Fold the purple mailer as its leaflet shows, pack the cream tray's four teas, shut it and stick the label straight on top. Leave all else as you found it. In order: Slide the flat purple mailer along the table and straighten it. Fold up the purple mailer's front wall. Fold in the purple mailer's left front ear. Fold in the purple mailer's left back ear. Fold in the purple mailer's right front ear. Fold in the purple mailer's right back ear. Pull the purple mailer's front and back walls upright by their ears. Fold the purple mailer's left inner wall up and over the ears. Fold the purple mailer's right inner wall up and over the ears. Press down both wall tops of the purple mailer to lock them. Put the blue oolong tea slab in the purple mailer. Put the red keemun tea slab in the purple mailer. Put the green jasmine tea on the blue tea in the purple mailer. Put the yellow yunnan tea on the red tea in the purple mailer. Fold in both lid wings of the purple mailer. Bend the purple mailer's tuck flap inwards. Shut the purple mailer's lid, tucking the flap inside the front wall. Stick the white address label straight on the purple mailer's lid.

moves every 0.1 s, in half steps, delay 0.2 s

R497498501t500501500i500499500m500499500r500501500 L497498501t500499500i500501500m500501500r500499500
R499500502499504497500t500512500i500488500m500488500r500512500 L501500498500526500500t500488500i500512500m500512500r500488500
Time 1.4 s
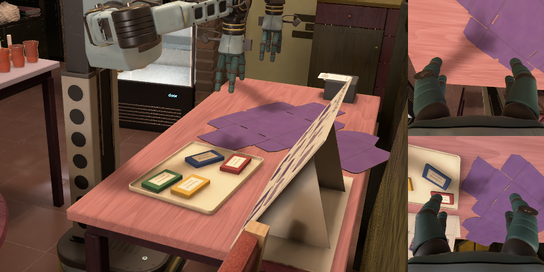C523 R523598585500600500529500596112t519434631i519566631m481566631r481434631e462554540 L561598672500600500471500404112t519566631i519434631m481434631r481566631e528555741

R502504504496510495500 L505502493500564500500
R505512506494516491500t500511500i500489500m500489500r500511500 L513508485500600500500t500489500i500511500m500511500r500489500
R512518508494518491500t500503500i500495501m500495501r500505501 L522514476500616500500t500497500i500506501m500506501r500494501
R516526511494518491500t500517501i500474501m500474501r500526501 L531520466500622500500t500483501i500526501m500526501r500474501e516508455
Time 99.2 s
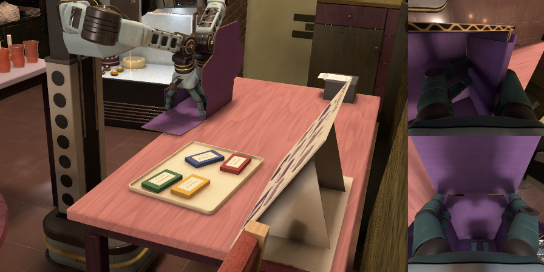C523 R492638640509598518409500542112t518436631i519564631m481561633r481439633e436561578 L512639689519589541537455581003t519506629i519487625m481487625r481506629e514559736

R501502506t500512500i500488500m500495497r500504497
R500500500m500494498r500506498
R496500492503500499500t500511500i500489500m500492499r500509499
R493500485t500511500i500489500m500490500r500511500
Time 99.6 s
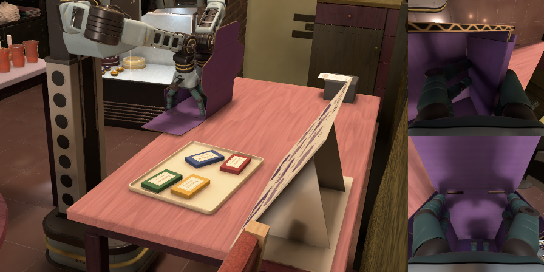C523 R492638642509598518409500542102t518441632i519559632m481560632r481440632e438561579 L512639689519589541537455581003t519506629i519487625m481487625r481506629e514559736

R491502482t500511500i500489500m500490500r500511500
R491500482t500511500i500489500m500490500r500511500
R489500480t500504499i500490499m500491499r500511499
R489500478503500499500t500504499i500496499m500491499r500504499
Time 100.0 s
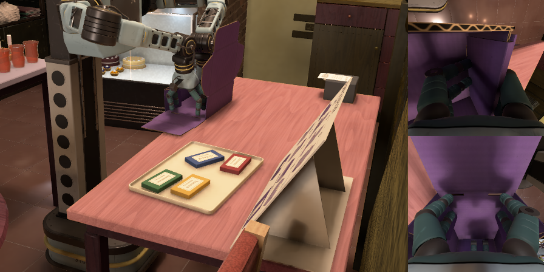C523 R492638640509598519409500542075t518456632i519546631m481548632r481452632e435562577 L512639689519589541537455581003t519506629i519487625m481487625r481506629e514559736

R487500474t500503500i500495500m500497500r500504500
R486498471504500498500m500496500r500503500
R484496467504500498500t500504500i500494500m500496500r500507500
R481496460504500498500t500505499i500492499m500493499r500508499
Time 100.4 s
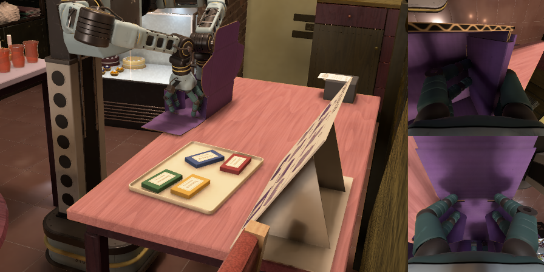C523 R490638636509598520409500542060t518462631i519538631m481538631r481461631e431562575 L512639689519589541537455581003t519506629i519487625m481487625r481506629e514559736

R477492450506500499500t500503500i500495500m500495500r500505500
R470486438508506498500t500496500i500504500m500502500r500497500
R456476423519530504500t500481501i500521501m500519501r500480501e393504482
R442466409529558511500t500469500i500533500m500532500r500467500
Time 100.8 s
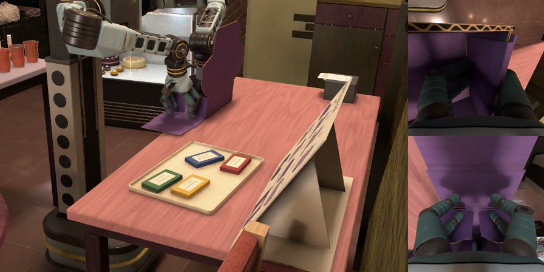C523 R487637630511597523409500542049t518467631i519531631m481533631r481468631e423563572 L512639689519589541537455581003t519506629i519487625m481487625r481506629e514559736

R422458395539584517500t500475501i500529500m500529500r500470500
R408454387543596522500t500484499r500481499
R399456389545602524500
R403462394545604526500m500502499e343528554
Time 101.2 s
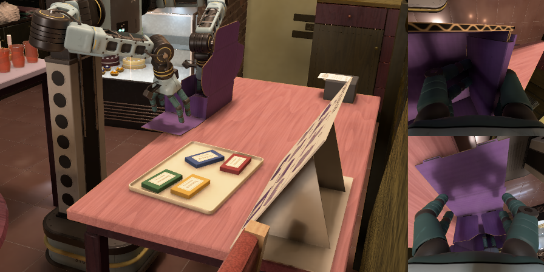C523 R478632615514593534424488564102t518440632i519558632m481558632r481442632e400565569 L512639689519589541537455581003t519506629i519487625m481487625r481506629e514559736

R418478407545604526500e375530557
R437506422546604525500
R459562443545600524500
R474616460540592523500
